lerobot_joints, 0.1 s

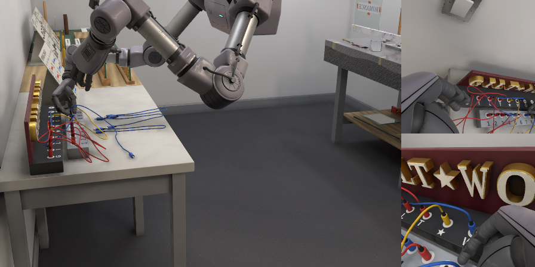R joints 30 17 63 57 -81 -5, 572 -266 80, -32 60 -73, 95 24 -23, 4, tips 15 33 125, 22 60 126, 5 43 74, -11 40 66, -27 38 59. L joints 29 38 112 84 -100 69, 498 250 369, -33 -83 -46, -84 3 55, 96, tips 15 12 123, 26 -105 124, 5 -106 125, -16 -106 122, -40 -102 103. Torso joints 586. Base. Camera 580 1627 648, -25 -91 -34, -96 26 0
{"right_j1.pos": 30.5, "right_j2.pos": 17.2, "right_j3.pos": 63.4, "right_j4.pos": 56.7, "right_j5.pos": -80.7, "right_j6.pos": -4.7, "right_grip.pos": 4, "right_thumb_x.pos": 15.3, "right_thumb_y.pos": 32.7, "right_thumb_z.pos": 124.6, "right_index_x.pos": 21.6, "right_index_y.pos": 60.1, "right_index_z.pos": 125.6, "right_middle_x.pos": 5.0, "right_middle_y.pos": 43.4, "right_middle_z.pos": 74.1, "right_ring_x.pos": -11.3, "right_ring_y.pos": 40.1, "right_ring_z.pos": 65.9, "right_little_x.pos": -27.1, "right_little_y.pos": 37.8, "right_little_z.pos": 59.2, "left_j1.pos": 29.3, "left_j2.pos": 37.7, "left_j3.pos": 111.5, "left_j4.pos": 84.0, "left_j5.pos": -100.3, "left_j6.pos": 68.8, "left_grip.pos": 100, "left_thumb_x.pos": 15.0, "left_thumb_y.pos": 12.0, "left_thumb_z.pos": 123.1, "left_index_x.pos": 25.9, "left_index_y.pos": -105.4, "left_index_z.pos": 124.4, "left_middle_x.pos": 5.0, "left_middle_y.pos": -106.2, "left_middle_z.pos": 125.3, "left_ring_x.pos": -16.1, "left_ring_y.pos": -106.3, "left_ring_z.pos": 121.7, "left_little_x.pos": -39.7, "left_little_y.pos": -102.1, "left_little_z.pos": 103.2, "t1.pos": 585.9, "forward.pos": 0.0, "left.pos": 0.0, "turn_left.pos": 0.0}

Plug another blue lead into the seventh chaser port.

{"right_j1.pos": 30.3, "right_j2.pos": 17.1, "right_j3.pos": 64.0, "right_j4.pos": 56.6, "right_j5.pos": -80.8, "right_j6.pos": -4.4, "right_grip.pos": 0, "right_thumb_x.pos": 15.3, "right_thumb_y.pos": 41.7, "right_thumb_z.pos": 121.6, "right_index_x.pos": 20.6, "right_index_y.pos": 52.1, "right_index_z.pos": 122.6, "right_middle_x.pos": 5.0, "right_middle_y.pos": 43.4, "right_middle_z.pos": 73.1, "right_ring_x.pos": -11.6, "right_ring_y.pos": 40.2, "right_ring_z.pos": 65.6, "right_little_x.pos": -27.4, "right_little_y.pos": 38.1, "right_little_z.pos": 59.2, "left_j1.pos": 29.3, "left_j2.pos": 37.7, "left_j3.pos": 111.5, "left_j4.pos": 84.0, "left_j5.pos": -100.3, "left_j6.pos": 68.8, "left_grip.pos": 100, "left_thumb_x.pos": 15.0, "left_thumb_y.pos": 12.0, "left_thumb_z.pos": 123.1, "left_index_x.pos": 25.9, "left_index_y.pos": -105.4, "left_index_z.pos": 124.4, "left_middle_x.pos": 5.0, "left_middle_y.pos": -106.2, "left_middle_z.pos": 125.3, "left_ring_x.pos": -16.1, "left_ring_y.pos": -106.3, "left_ring_z.pos": 121.7, "left_little_x.pos": -39.7, "left_little_y.pos": -102.0, "left_little_z.pos": 103.2, "t1.pos": 585.9, "forward.pos": -0.1, "left.pos": 0.2, "turn_left.pos": 0.0}
